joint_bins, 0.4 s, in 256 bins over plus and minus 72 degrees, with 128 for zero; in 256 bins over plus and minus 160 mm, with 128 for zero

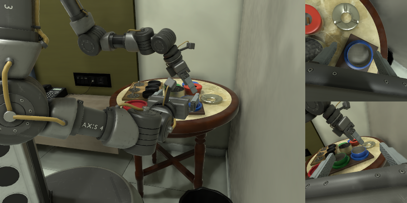R joints -18 6 -1 90 -43 17 -8, 395 -105 270, 72 69 0, 69 -72 0, 110. L joints 20 8 -46 89 -12 -71 -135, 531 39 236, 48 -13 -87, -26 -97 0, 90. Torso joints 663. Base. Camera 56 -697 532, 36 85 -38, 91 -40 -4

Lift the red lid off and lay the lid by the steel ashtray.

128 128 128 128 128 128 128 255 132 130 144 117 127 132 127 232 129 128 128 128
